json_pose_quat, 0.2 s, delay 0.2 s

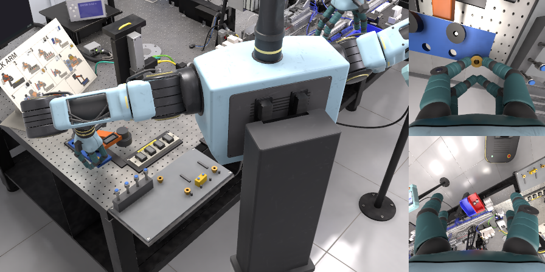R 289 -348 496, 0 0 -100, 0 100 0, 112, tips 19 -66 131, 19 66 131, -19 66 131, -19 -66 131. L 375 427 111, 3 0 -100, -74 -67 -3, 13, tips 19 14 130, 19 -15 131, -19 -6 128, -19 6 128. Base. Camera -758 396 1180, 71 -22 -67, -30 -95 0
{"right": {"position": [0.289, -0.348, 0.496], "rotation": [0.001, 0.000, -1.000, -0.001], "gripper": 0.112, "thumb": [0.019, -0.066, 0.131], "index": [0.019, 0.066, 0.131], "middle": [-0.019, 0.066, 0.131], "ring": [-0.019, -0.066, 0.131]}, "left": {"position": [0.375, 0.427, 0.111], "rotation": [0.009, -0.914, 0.406, -0.014], "gripper": 0.013, "thumb": [0.019, 0.014, 0.130], "index": [0.019, -0.015, 0.131], "middle": [-0.019, -0.006, 0.128], "ring": [-0.019, 0.006, 0.128]}, "base": [0.000, 0.000, 0.000]}

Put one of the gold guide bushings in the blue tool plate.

{"right": {"position": [0.290, -0.347, 0.496], "rotation": [0.002, 0.000, -1.000, -0.001]}, "left": {"position": [0.375, 0.427, 0.109], "rotation": [0.010, -0.914, 0.406, -0.013], "gripper": 0.018, "thumb": [0.019, 0.017, 0.130], "index": [0.019, -0.019, 0.131], "middle": [-0.019, -0.009, 0.128], "ring": [-0.019, 0.009, 0.128]}}
